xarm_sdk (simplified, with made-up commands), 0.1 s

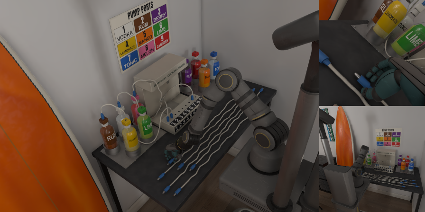R 466 144 12, 0 10 -99, 100 0 0, 23, tips 13 21 104, 20 58 105, 5 57 105. Base. Camera -172 797 1072, 56 -55 -62, -75 -65 -11
arm.set_servo_cartesian([465.8, 143.8, 12.3, 179.8, -5.8, 90.3])
arm.set_gripper_position(247)
arm.move_thumb(12.6, 21.0, 104.2)
arm.move_index(20.2, 57.6, 105.4)
arm.move_middle(5.3, 56.6, 104.6)
base.move(0.0, 0.0, 0.0)

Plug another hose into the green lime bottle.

arm.set_servo_cartesian([465.8, 143.5, 11.5, 179.9, -5.9, 90.2])
arm.set_gripper_position(167)
arm.move_thumb(12.6, 26.0, 104.2)
arm.move_index(20.2, 52.6, 105.4)
arm.move_middle(5.3, 52.6, 105.6)
base.move(0.1, 0.0, 0.0)
